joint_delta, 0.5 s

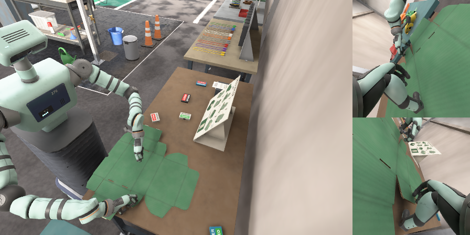R joints 58 38 -45 64 103 -45 -46, 659 -141 810, 32 12 -94, 39 89 24, 25, tips 14 13 90, 13 65 92, 5 37 62. L joints 50 37 -38 97 70 -71 5, 562 83 846, 24 5 -97, -47 88 -8, 25, tips 14 -14 90, 13 -66 92, 5 -36 62. Torso joints 219. Base. Camera 942 -302 1695, -31 62 -72, 88 48 4

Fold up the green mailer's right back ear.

R501499500497500500499499t500500500i500501500m500500500 L485447457454389501544500t500500501i500500500m500500500 B500500500
